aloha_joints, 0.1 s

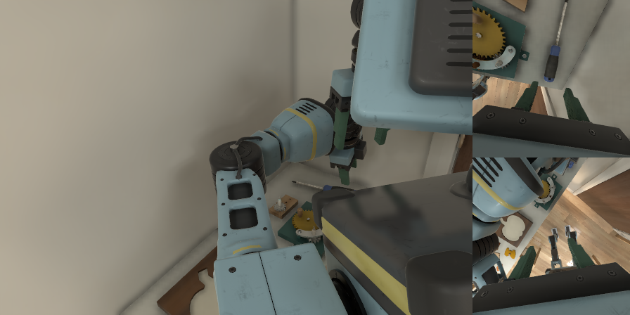R joints 140 10 -74 98 -65 102 94, 371 25 363, 1 6 -100, 1 -100 -6, 64. L joints 113 3 -88 67 -98 74 -66, 593 -72 112, 17 -23 -96, 74 -62 28, 51. Torso joints 406. Base. Camera -118 282 695, 83 -7 -56, -15 -98 -9
[1.964, 0.049, -1.534, 1.169, -1.707, 1.292, -1.152, 0.47, 2.443, 0.173, -1.289, 1.706, -1.128, 1.784, 1.642, 0.58, 0.406, 0.000, 0.000, 0.000]

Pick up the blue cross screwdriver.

[1.924, 0.006, -1.543, 1.023, -1.712, 1.250, -1.249, 0.47, 2.443, 0.173, -1.289, 1.707, -1.128, 1.783, 1.643, 0.58, 0.406, 0.000, 0.000, 0.000]
